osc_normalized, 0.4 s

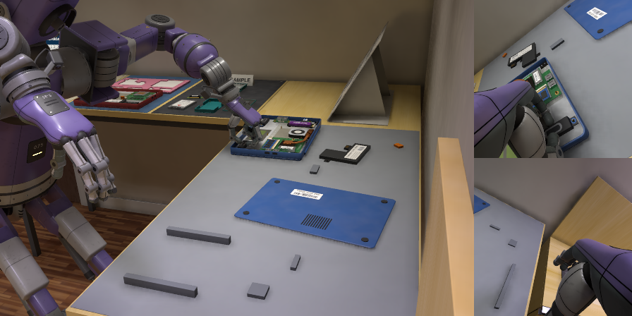R 514 -215 220, 0 0 -100, 100 0 0, 96, tips 15 -12 123, 21 106 124, 4 106 125, -13 107 122. L 361 437 13, -14 -3 -99, -95 -29 14, 6, tips 16 -32 107, 18 -60 108, 7 -45 62, -10 -43 56. Base. Camera 1077 -596 514, -54 75 -39, 82 57 -5

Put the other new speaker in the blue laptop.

[0.000, 0.000, 0.000, 0.000, 0.000, 0.000, -1.00, 0.000, 0.000, 0.000, 0.000, 0.000, 0.000, 0.000, 0.000, 0.000, 0.000, 0.000, 0.000, 0.000, 0.000, -0.005, 0.000, 0.000, 0.000, 0.83, -0.007, 0.074, 0.038, -0.016, -0.081, 0.036, 0.000, 0.000, 0.000, 0.000, 0.000, 0.000, 0.000, 0.000, 0.000]
